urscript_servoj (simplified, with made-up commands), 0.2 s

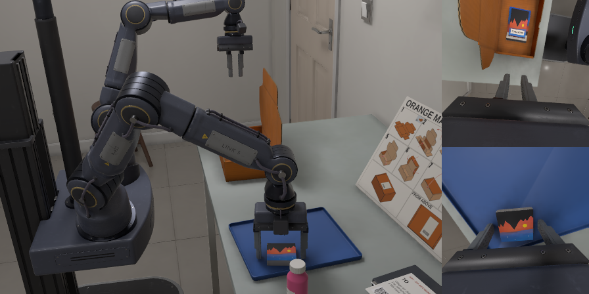R joints 26 29 8 86 -26 60 -86, 478 -406 18, 0 0 -100, 98 -20 0, 89. L joints 7 21 8 65 -11 96 -87, 482 284 241, -4 -21 -98, -100 -5 6, 22. Torso joints 348. Base. Camera 273 -1359 733, 8 91 -42, 99 -11 -6
right: servoj([0.4614, 0.5117, 0.1380, 1.5091, -0.4614, 1.0477, -1.4991])
right: rq_move(49)
left: servoj([0.1257, 0.3610, 0.1414, 1.1416, -0.1900, 1.6839, -1.5189])
left: rq_move(204)
set_torso([0.348])
set_base([0.000, 0.000, 0.0000])

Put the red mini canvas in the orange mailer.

right: servoj([0.4611, 0.5128, 0.1381, 1.5067, -0.4612, 1.0494, -1.4995])
set_base([0.000, 0.000, 0.0001])
